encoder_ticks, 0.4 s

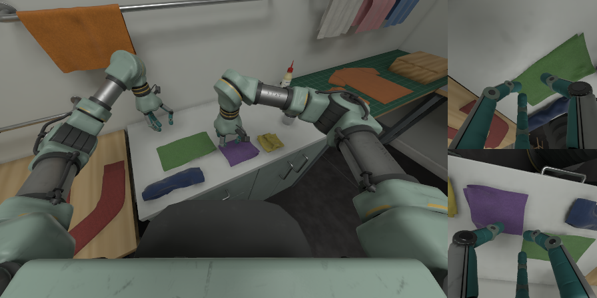R joints 83 16 -81 100 -139 115 128, 489 -9 528, 9 5 -99, -10 99 4, 49, tips 0 -43 147, 8 5 147, -39 22 151. L joints 70 33 -49 73 127 -144 -161, 584 275 527, -5 -10 -99, 36 -93 7, 32, tips 0 43 147, 9 -5 147, -17 -10 149. Torso joints 347. Base. Head 0 52. Camera 103 1 973, 62 0 -79, 0 -100 0
2992,2235,1123,3185,468,3362,3505,49,0,-43,147,8,5,147,-39,22,151,2840,2426,1490,2875,3492,410,211,32,0,43,147,9,-5,147,-17,-10,149,347,0,0,2048,2046,2636

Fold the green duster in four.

2992,2234,1123,3185,468,3362,3505,43,0,-43,147,8,5,147,-30,18,151,2840,2426,1490,2875,3493,410,211,26,0,43,147,9,-5,147,-9,-5,146,347,0,0,2048,2046,2636
